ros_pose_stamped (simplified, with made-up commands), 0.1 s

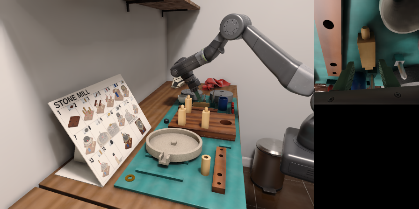R 621 -218 868, -41 -24 -88, 51 -86 0, 44. Camera 206 862 1258, 52 -78 -35, -84 -55 -2
pose: {position: {x: 0.6213, y: -0.2185, z: 0.8681}, orientation: {x: 0.935, y: 0.257, z: -0.235, w: 0.064}}
gripper: {position: 0.0441}

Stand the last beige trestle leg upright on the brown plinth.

pose: {position: {x: 0.6218, y: -0.2192, z: 0.8662}, orientation: {x: 0.935, y: 0.257, z: -0.235, w: 0.064}}
